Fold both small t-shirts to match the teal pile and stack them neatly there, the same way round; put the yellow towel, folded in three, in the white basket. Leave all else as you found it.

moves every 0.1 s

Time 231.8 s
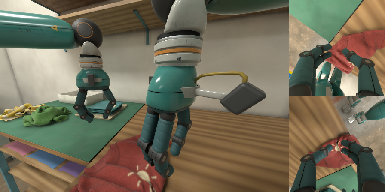C514 R511535283500600499425500434022t500480645i512519647m488519647e582470263 L464535322500600500596500527027t500523646i512479646m488479646e395479292 E518514

R490504504501504500500 L505504516500517500500
R490504504501505500500 L505505515500516500500
R489504504500505500500e490500505 L505505514501516500500
R488505505500506500500e488500505 L507504513501517500500
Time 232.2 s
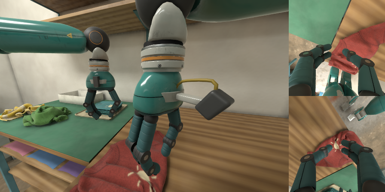C514 R506536285500600500420500440022t500480645i512519647m488519647e578471265 L466536329500600500600500503027t500523646i512479646m488479646e399481295 E518514

R487505505500507500500 L510505512500517500500
R486504505500507500500 L513504512500516500500
R486505505500506501500 L516506510500516500500
R485506506500506500500 L518505509500517499500
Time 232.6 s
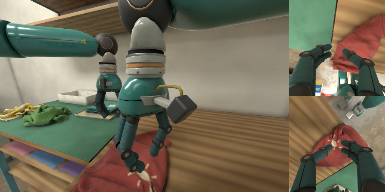C514 R501538287500600500415500448022t500480645i512519647m488519647e572472267 L471538334500600500598500478027t500523646i512479646m488479646e405482298 E518514

R483506506500507500500 L520505509500517499500
R482506506501507500500 L520507508501516500500
R482507507501507500500 L521507506501516500500
R482507507500506500500 L521507505500516500500
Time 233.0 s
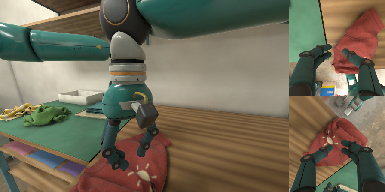C514 R493541290500600500410500457022t500480645i512519647m488519647e564474269 L480541337500600500589500455027t500523646i512478646m488479646e414484301 E518514

R481507507500506500500 L519507504500517500500
R480507507500507501500 L517508504500517500500
R480508507501507501500 L515508503500517500500
R480509507501506500500 L513508501500516500500
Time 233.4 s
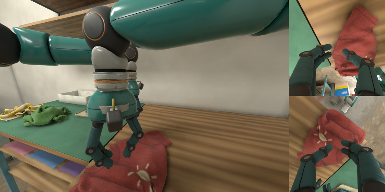C514 R485544293500600500406500466022t500480645i512519647m488519647e555477270 L487544339500600500575500434027t500523646i512478646m488479646e422486303 E518514

R480509507500506499500 L511509500500514499500
R479510507500506498500 L508510500500512499500
R478511508501506497500e469502498 L506512500499510499500
R478512508502506497500 L506513500499509499500
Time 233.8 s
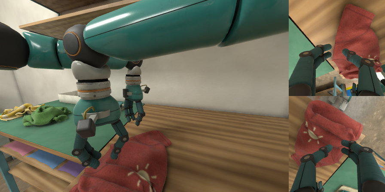C514 R476549296503600500403503475022t500480645i512519647m488519647e543479269 L491549339500600499561499421027t500523646i512478646m488479646e425488303 E518514

R477513508501506497500 L506514499499509499500
R476513509501505497500 L505514500499509499500
R478513508501505498500 L504513500499508499500
R481512507501505498500 L503512500499507499500
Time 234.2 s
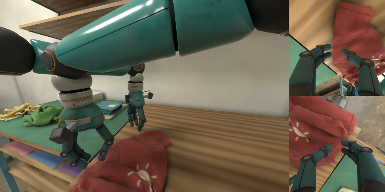C514 R466554300507600500402507483022t500480645i512519647m488519647e527482266 L494554338501600497551497414027t500523646i512478646m488479646e428491303 E518514

R485510506501504498500 L502510500500506500500
R488507504 L502508499500504500500
R493504503501501499500 L501505499500502500500
hold
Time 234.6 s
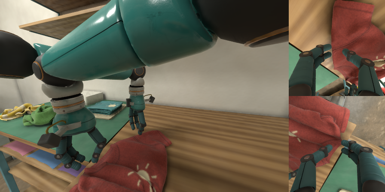C514 R461557302509600501401509487022t500480645i512519647m488519647e517485262 L494558338501600497545496411027t500523646i512478646m488479646e429492303 E518514

R499500500
R500500500
hold
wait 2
L500499501
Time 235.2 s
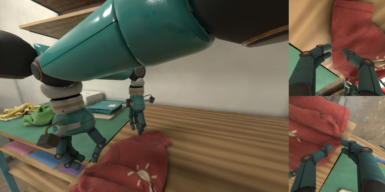C514 R461557302510600501401510487022t500480645i512519647m488519647e517485262 L494558338501600497545496411027t500523646i512478646m488479646e429492303 E518514

hold
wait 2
R500499500 L500499500
L500498500
R500498500e505499507 Le496501505
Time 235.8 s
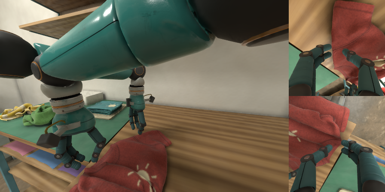C514 R461557302510600501401510487022t500480645i512519647m488519647e517485262 L494557338501600497545496411027t500523646i512478646m488479646e429492303 E518514

Re509502513 L500499500e494505508
Re511506516 Le492510511
R500497502501500500500e511506517 L500494502e492509511
Re511508517 Le493512512
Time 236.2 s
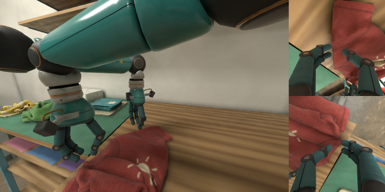C514 R461550302509600501401510487022t500480645i512519647m488519647e521480268 L494550339502600497545496411027t500523646i512478646m488479646e426488307 E518514

Re510510516 Le494514512
Re508512515 L501498500e495515511
Re507512513 Le496515510
Re505513511 L500499500e497515509
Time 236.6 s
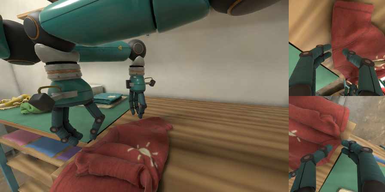C514 R461539303509600501401509487022t500480645i512519647m488519647e525473275 L495539340502600497545496411027t500523646i512478646m488479646e424484313 E518514

R500499500e504512509 L500499500e497514508
Re503512508 L500500500e498514508
R500501500e503512508 Le499515507
Re502511506 Le500513506
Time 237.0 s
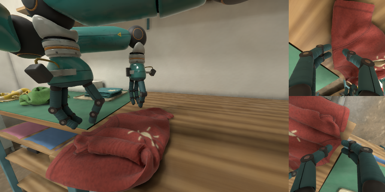C514 R462528305509600502401509487022t500480645i512519647m488519647e527468281 L495528341502600497545496411027t500523646i512478646m488479646e424479318 E518514

R500500500e501509504 L500500500e501510504
Re501507502 Le501508503
R500501500
R500502500 L500503500
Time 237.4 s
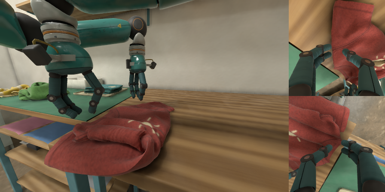C514 R462522305510600502401510487022t500480645i512519647m488519647e528465283 L495522342502600497545496411027t500523646i512478646m488479646e424477320 E518514

hold
hold
hold
hold
